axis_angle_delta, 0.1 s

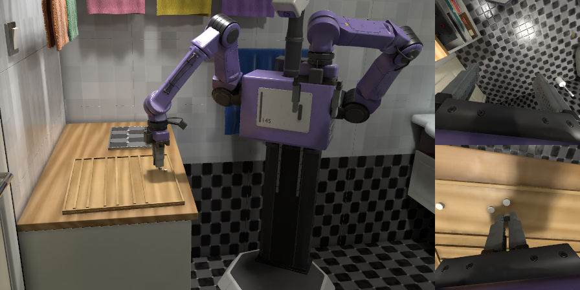R 412 -357 45, 0 0 -100, 62 78 1, 11. L 486 173 317, 0 0 -100, 0 100 0, 94. Base. Camera 1621 366 597, -87 -36 -33, -39 92 3

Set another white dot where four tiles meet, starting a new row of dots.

right position: -4.5 -4.5 0.6; rotation: 0.03 0.99 -0.15 0.1; gripper: 0.7
left position: 0.0 -0.1 0.0; rotation: 0.70 -0.71 -0.02 0.1
base: 0.0 0.0 0.0
